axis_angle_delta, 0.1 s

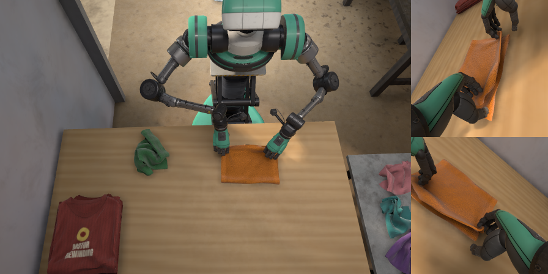R 424 -83 844, -19 8 -98, 98 3 -19, 43, tips 15 21 124, 21 80 125, 4 78 125, -13 74 122, -28 76 110. L 451 141 842, -9 10 -99, -69 71 13, 37, tips 15 -21 124, 21 -73 125, 4 -73 125, -13 -74 122, -28 -76 109. Base. Camera 963 -194 2176, -40 1 -92, 2 100 0

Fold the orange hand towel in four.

right position: -0.3 -0.6 0.9; rotation: -0.32 -0.88 0.36 3.3; gripper: 5.1; thumb: 0.0 -0.5 0.0; index: -0.1 0.0 0.0; middle: 0.2 0.8 0.1; ring: 0.0 0.4 0.0; little: 0.0 0.4 0.0
left position: -0.2 1.4 0.9; rotation: -0.57 -0.58 -0.58 2.2; gripper: 4.6; thumb: 0.0 0.4 0.0; index: 0.0 -0.3 0.0; middle: 0.0 -0.4 0.0; ring: 0.0 -0.4 0.0; little: 0.0 -0.4 0.0
base: 0.0 0.0 0.0
